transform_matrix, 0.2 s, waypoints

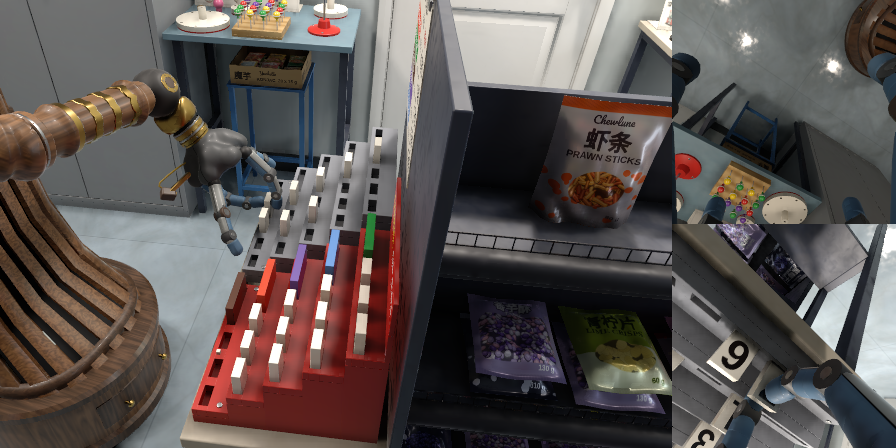R 674 30 42, 59 12 -80, -19 98 0, 195, tips 0 -142 158, -10 0 161, 0 140 160, -32 0 183. L 426 614 403, 0 0 -100, 0 -100 0, 195, tips 0 110 179, 110 0 179, 0 -110 179, -110 0 179. Camera 1040 -727 665, -21 75 -62, 96 29 4
right matrix: -0.783 -0.190 0.592 0.674 -0.150 0.982 0.117 0.030 -0.604 0.002 -0.797 0.042; gripper: 0.195; thumb: 0.000 -0.142 0.158; index: -0.010 0.000 0.161; middle: 0.000 0.140 0.160; ring: -0.032 0.000 0.183
left matrix: 1.000 0.000 -0.002 0.426 0.000 -1.000 -0.001 0.614 -0.002 0.001 -1.000 0.403; gripper: 0.195; thumb: 0.000 0.110 0.179; index: 0.110 0.000 0.179; middle: 0.000 -0.110 0.179; ring: -0.110 0.000 0.179

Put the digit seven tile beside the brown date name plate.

right matrix: -0.783 -0.190 0.592 0.673 -0.151 0.982 0.116 0.030 -0.603 0.002 -0.798 0.059; index: -0.010 -0.001 0.160; middle: 0.000 0.140 0.161; ring: -0.028 -0.001 0.183
left matrix: 1.000 0.000 -0.001 0.426 0.000 -1.000 0.000 0.614 -0.001 0.000 -1.000 0.403
